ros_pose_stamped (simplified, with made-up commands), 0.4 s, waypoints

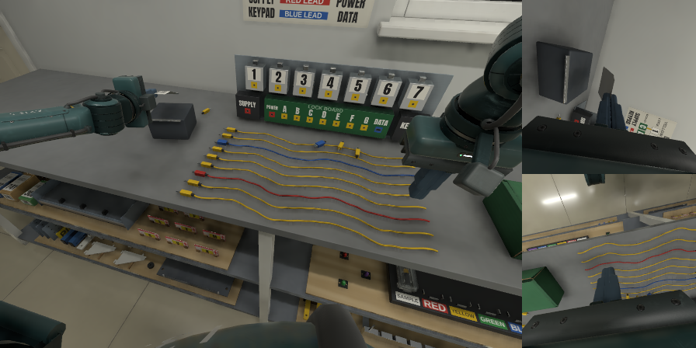R 420 -149 179, 19 0 -98, -1 100 0, 0. L 636 466 169, 95 21 -22, 21 5 98, 0. Base. Head 15 43. Camera 110 21 448, 71 19 -68, 26 -97 0
right_pose: {position: {x: 0.4197, y: -0.1492, z: 0.1787}, orientation: {x: -0.005, y: 0.996, z: 0.002, w: 0.094}}
right_gripper: {position: 0.0000}
left_pose: {position: {x: 0.6358, y: 0.4656, z: 0.1687}, orientation: {x: 0.489, y: 0.609, z: 0.485, w: 0.393}}
left_gripper: {position: 0.0000}
base: {forward: 0.0000, left: 0.0000, turn_left: 0.000}
head: {pan: 0.259, tilt: 0.746}

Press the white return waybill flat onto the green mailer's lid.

right_pose: {position: {x: 0.4199, y: -0.1494, z: 0.1785}, orientation: {x: -0.005, y: 0.996, z: 0.002, w: 0.094}}
left_pose: {position: {x: 0.6358, y: 0.4655, z: 0.1686}, orientation: {x: 0.489, y: 0.609, z: 0.485, w: 0.393}}
left_gripper: {position: 0.0002}
base: {forward: -0.0055, left: -0.0284, turn_left: 0.015}
